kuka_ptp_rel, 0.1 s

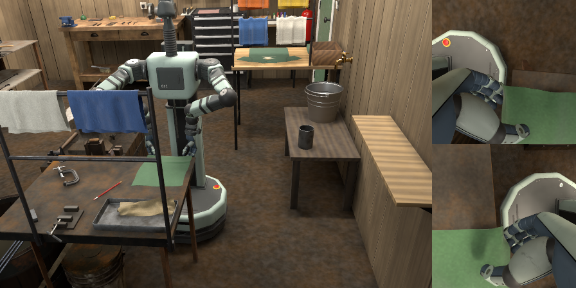R joints 82 27 59 130 59 40 150, 328 -84 729, 63 46 -62, -51 -36 -78, 37, tips 13 17 104, 17 66 105, 3 66 105, -10 68 102. L joints 81 28 59 132 60 42 151, 324 96 728, 65 -44 -62, 51 -36 78, 42, tips 13 -12 105, 17 -67 105, 3 -67 105, -10 -68 102. Torso joints 690. Base. Camera 2012 507 1724, -87 -13 -47, -12 99 -4

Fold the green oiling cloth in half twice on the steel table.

R: PTP_REL {A1 0.08, A2 0.08, A3 -0.04, A4 0.26, A5 0.10, A6 0.07, A7 0.19}
R: GRIP(39.0)
R: SET_thumb({thumb_x 0.0, thumb_y 1.0, thumb_z -0.2})
L: PTP_REL {A1 -0.37, A2 0.25, A3 0.53, A4 0.29, A5 0.70, A6 0.18, A7 0.24}
L: GRIP(36.8)
L: SET_thumb({thumb_x -0.1, thumb_y -3.8, thumb_z -0.5})
L: SET_index({index_x 0.0, index_y 1.2, index_z 0.0})
L: SET_middle({middle_x 0.0, middle_y 1.5, middle_z 0.0})
L: SET_ring({ring_x 0.0, ring_y 3.0, ring_z 0.0})
